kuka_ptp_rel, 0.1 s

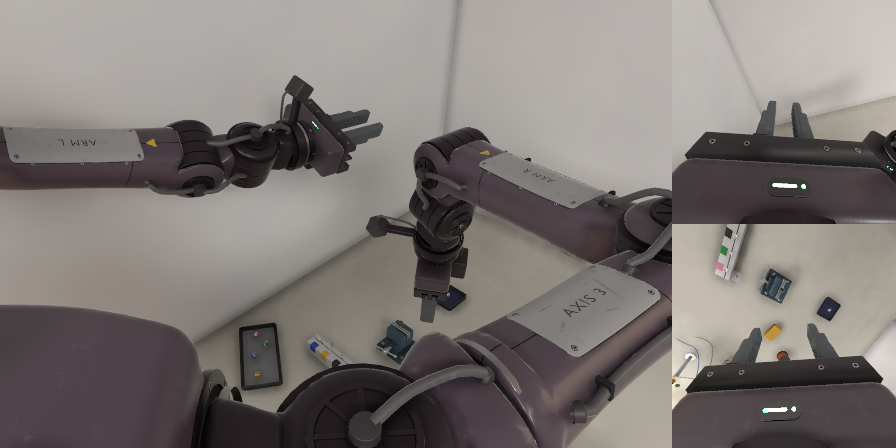R joints 97 63 -106 92 -69 -7 -136, 547 -382 161, 24 -5 -97, 93 -27 24, 66. L joints 103 -7 -122 61 11 -12 -79, 671 -291 401, 59 -80 -10, -78 -53 -31, 22. Torso joints 775. Camera -83 -211 763, 81 -3 -59, -5 -100 -2

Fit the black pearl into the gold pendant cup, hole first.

; hold
